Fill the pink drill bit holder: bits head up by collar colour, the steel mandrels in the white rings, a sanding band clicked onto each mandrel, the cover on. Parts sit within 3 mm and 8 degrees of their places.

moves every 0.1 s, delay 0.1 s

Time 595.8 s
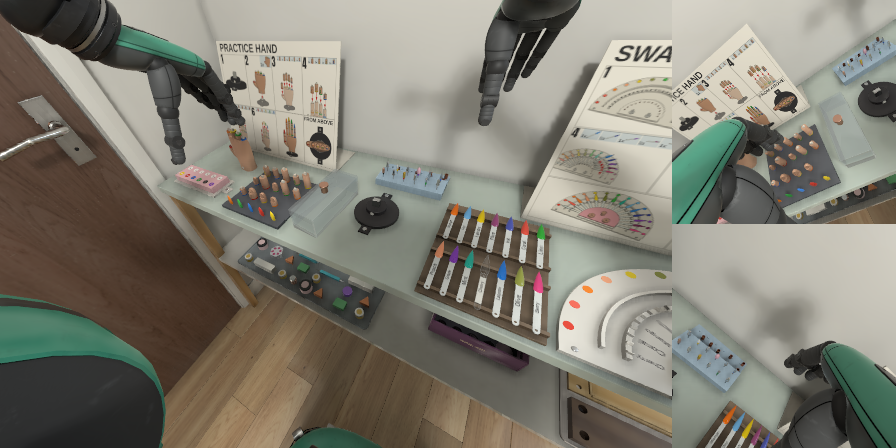C547 R552538344500600500540500592096t515488623i521606624m504606625r487607622l472604602e593523260 L452539334499600499460499408096t515512623i521394624m504394625r487393622l472396602e385542277

hold
B501500494
B502500480
R501500500 B504500461
B506500445
B507500437
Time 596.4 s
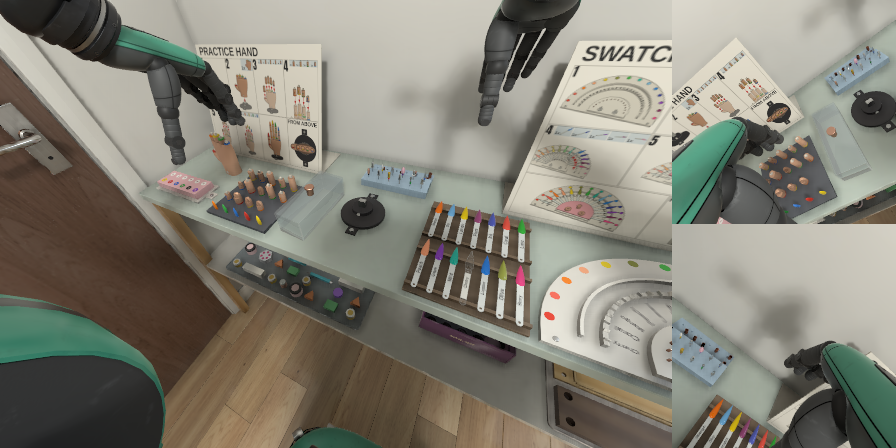C547 R552538344500600500540500592096t515488623i521606624m504606625r487607622l472604602e593523260 L452539334500600499460499408096t515512623i521394624m504394625r487393622l472396602e386542278

L501499500 B506500438
B505499447
B504500463
hold
hold
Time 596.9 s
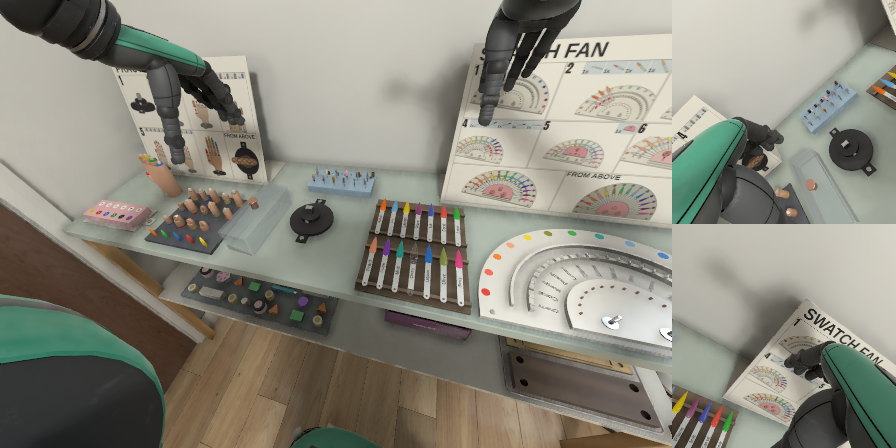C547 R552538344500600500540500592096t515488623i521606624m504606625r487607622l472604602e592523260 L452539334499600499460499408096t515512623i521394624m504394625r487393622l472396602e385542278

hold
hold
hold
hold
L500500500
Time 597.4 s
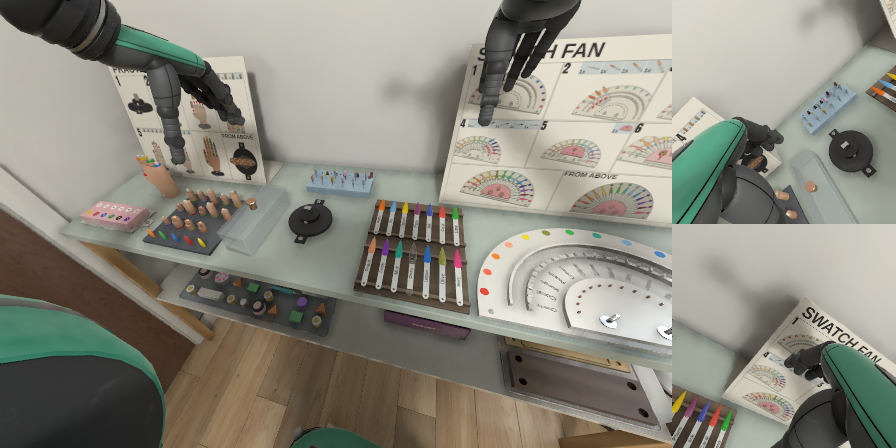C547 R552538344500600500540500592096t515488623i521606624m504606625r487607622l472604602e593523260 L452539334499600499460499408096t515512623i521394624m504394625r487393622l472396602e385542278

hold
hold
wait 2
Lm500502500
Li498500500m500519499r500511501l500502501
Li496500500m500544485r500542494l502524507
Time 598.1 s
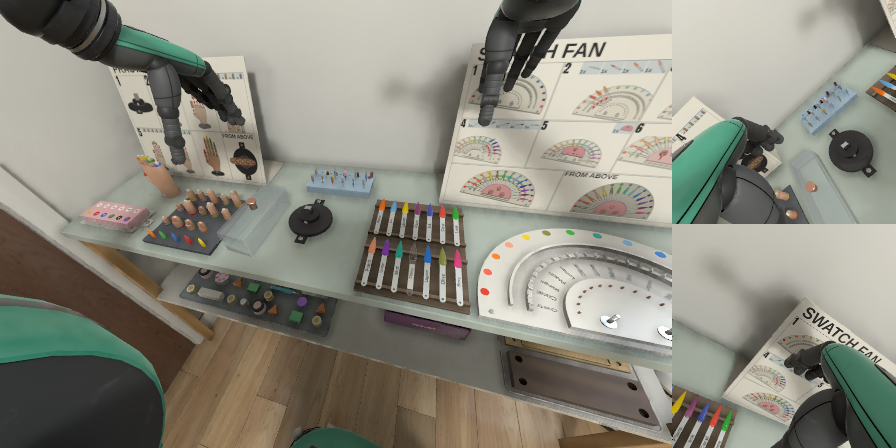C547 R552538344500600500540500592096t515488623i521606624m504606625r487607622l472604602e593523260 L452539334499600499460499408096t515512623i521394624m504399625r488395622l472396603e385542277

Li495500500m502555462r502564467l506554496
Lm502542456r503552448l507561468
Li498500500m502518468r502524456l504538454
Ll502512463
Lm500501494r500500495l500500483
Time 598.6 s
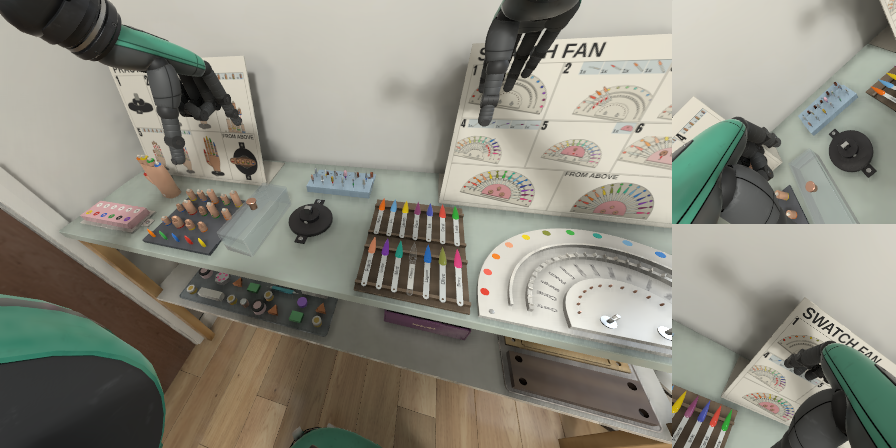C547 R552538344500600500540500592096t515488623i521606624m504606625r487607622l472604602e593523260 L452539334499600499460499408072t515512623i516395624m506456579r490460571l478461565e385542277

Li500501500m500500496r500499495l501500494
L503502504501501500500t500494501i500506501
L508505509501502501500t500489501i500511501
L516509519503505502500t500488501i500515501r500500499
L524514528504508503500t500487500i500514500
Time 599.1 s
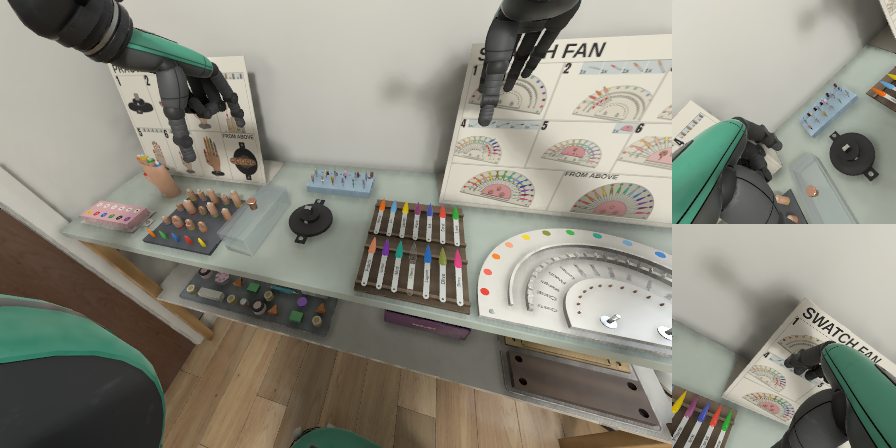C547 R552538344500600500540500592096t515488623i521606624m504606625r487607622l472604602e593523260 L455541338498600501457500410056t515502624i516406625m506456575r490460566l479461559e385538278

L530518535506511504500t500487500i500513500
L533520538507513504500t500487500i500513500
L535521539508515504500t500487500i500513500
L535521539509515504500t500488500i500512500e524454516
L535521539509516504500t500490500i500511500e530464522
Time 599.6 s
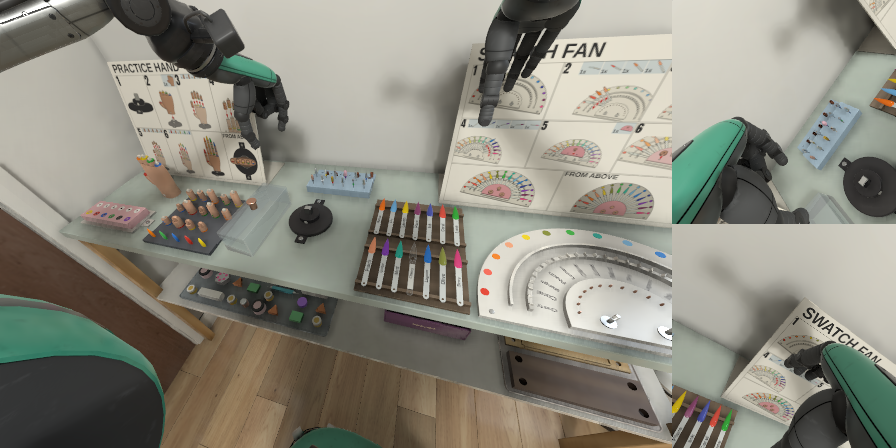C547 R552538344500600500540500592096t515488623i521606624m504606625r487607622l472604602e593523260 L471551357491599512438504421027t515483624i516427625m506456575r490460566l479461559e392512282

L535521539509516504500t500491500i500511500e533474526
L534522539509515504500t500491500i499504500
L534524539508515504500t500490500i500505500
L531527536508513503500t500498499i500504499m500500499
L527530532507512503500t501489497i502515496m500500497r500500498l500499498
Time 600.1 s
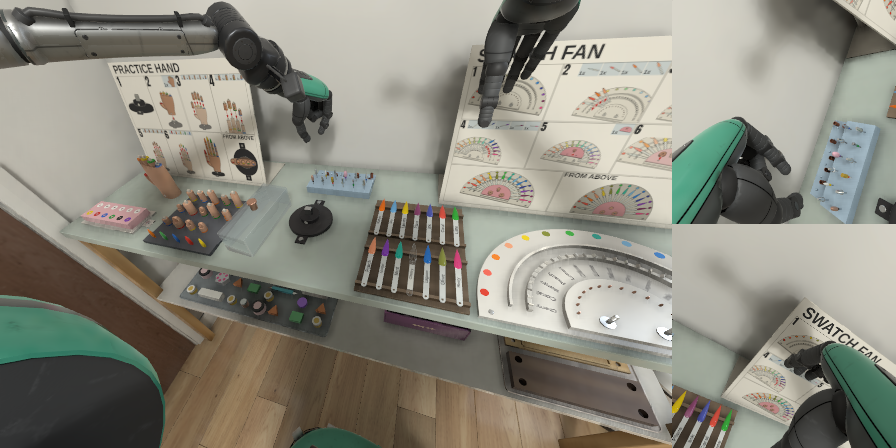C547 R552538344500600500540500592096t515488623i521606624m504606625r487607622l472604602e593523260 L487563377488596527420507440008t515470624i516437625m506456574r490460566l479461559e410503296

L519529522506509502500t500498500i500501500m500501500r500500499l500500501
L510525512504505501500t500493499i500505499m500500499r500500499l500500499
L504516504502502500500t499504501i499494502m500500502r500500501l500500501
Lt500499500i500501500m500500501
Lt499503501i499495501
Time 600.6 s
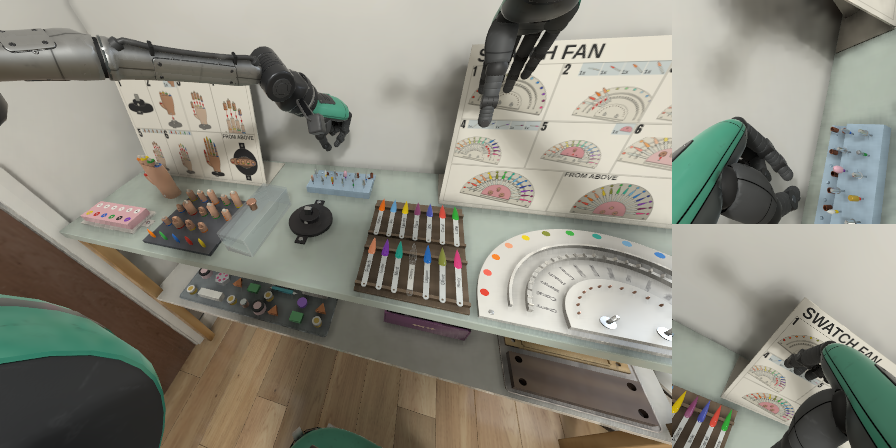C547 R552538344500600500540500592096t515488623i521606624m504606625r487607622l472604602e593523260 L492573384488594533415507448003t515467624i516442625m506456574r490460566l478461559e417505302

Lt500501501
hold
L500499500t500502500i499497500
L504495499t500502500
L509494498i500498500
L515501497500499500500
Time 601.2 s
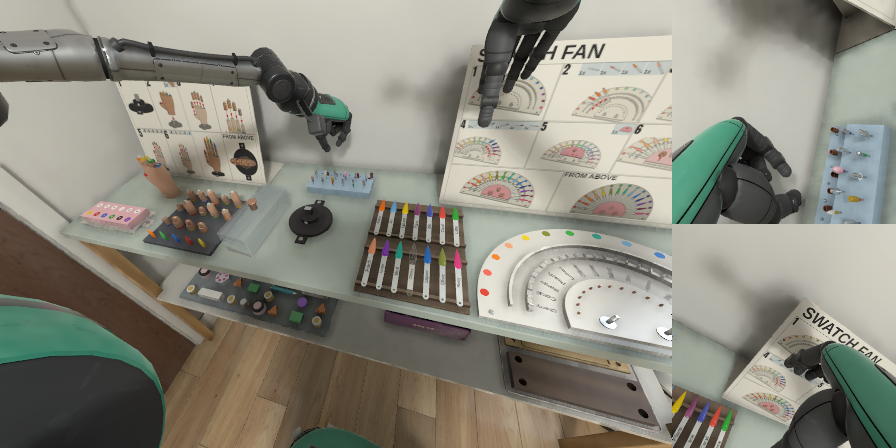C547 R552538344500600500540500592096t515488623i521606624m504606625r487607622l472604602e593523260 L493572384488594533415508448007t515469624i515438625m506457575r490460566l478461559e418504302

L515513497500498500500
L511527498500497500500
L505534499500497500500
L501531499e504513508
L499521500e497516506
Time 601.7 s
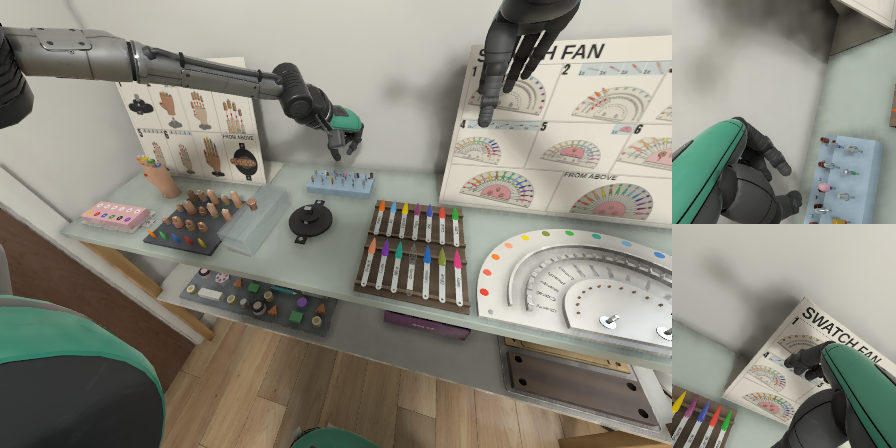C547 R552538344500600500540500592096t515488623i521606624m504606625r487607622l472604602e593523260 L498583383487594532417507444008t515470624i516437625m506457575r490460566l478461559e424506306

L499511500e496511503
Le499504501
hold
hold
hold
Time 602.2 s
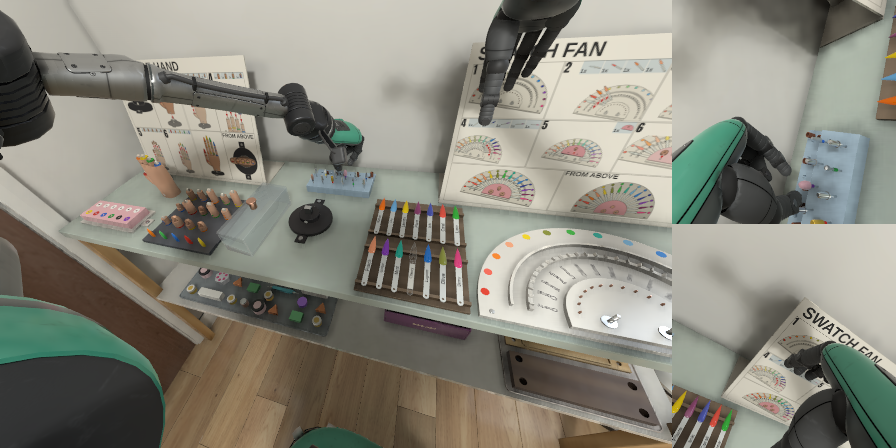C547 R552538344500600500540500592096t515488623i521606624m504606625r487607622l472604602e593523260 L498586383487594532417507444008t515470624i516437625m506457575r490460566l478461559e423508306

hold
L499504500
L499508500
L499511500500499500500
L500510500
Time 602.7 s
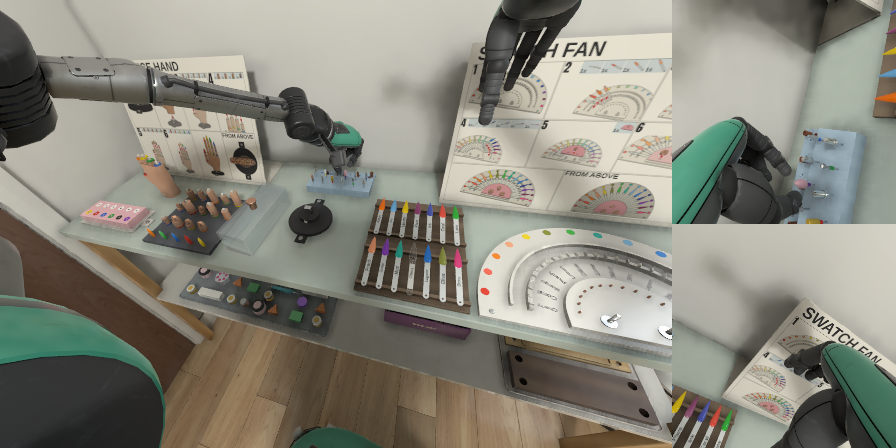C547 R552538344500600500540500592096t515488623i521606624m504606625r487607622l472604602e593523260 L497589383487594532418507444008t515470624i516437625m506457575r490460566l478461559e423509307

L500508499
L500506499
hold
L500501500
hold
